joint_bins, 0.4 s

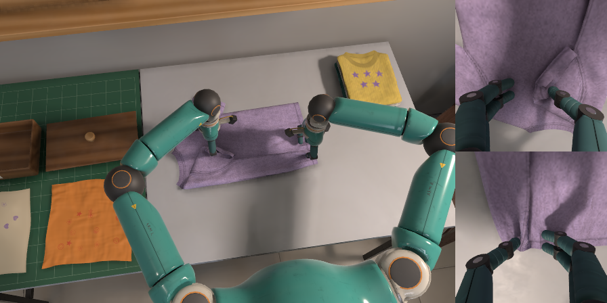R joints 126 67 -91 103 101 -80 60, 527 -173 31, -1 -1 -100, 100 1 -1, 34, tips 0 -26 145, 12 25 146, -12 25 146. L joints 118 53 -78 81 -85 89 -124, 596 122 30, 0 0 -100, -100 -1 0, 54, tips 0 36 145, 12 -35 146, -12 -35 147. Torso joints 321. Base. Camera 46 168 1140, 42 -8 -91, -17 -99 0

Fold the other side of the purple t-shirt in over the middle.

127 124 129 118 128 127 122 68 128 128 128 128 128 128 128 128 128 128 121 129 107 128 129 114 109 128 128 128 128 128 128 128 128 128 128 128 128 128
